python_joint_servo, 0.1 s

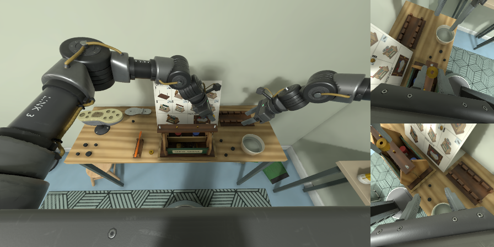R joints 104 57 -125 108 -36 6 -100, 535 -308 1044, 25 43 -87, 87 -50 0, 62. L joints 94 1 -106 86 -43 4 -87, 528 -131 1069, 6 -52 -85, -99 -11 0, 27. Torso joints 862. Base. Camera 124 -1 1554, 60 -1 -80, -1 -100 0
right.servo_j([1.806, 0.999, -2.178, 1.883, -0.631, 0.102, -1.747])
right.gripper.move(0.062)
left.servo_j([1.641, 0.018, -1.847, 1.492, -0.749, 0.069, -1.512])
left.gripper.move(0.027)
torso.move(0.862)
base.move(0.000, 0.000, 0.000)

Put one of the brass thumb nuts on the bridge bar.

right.servo_j([1.806, 0.996, -2.177, 1.884, -0.631, 0.100, -1.745])
left.servo_j([1.616, -0.056, -1.873, 1.366, -0.724, 0.153, -1.619])
left.gripper.move(0.001)
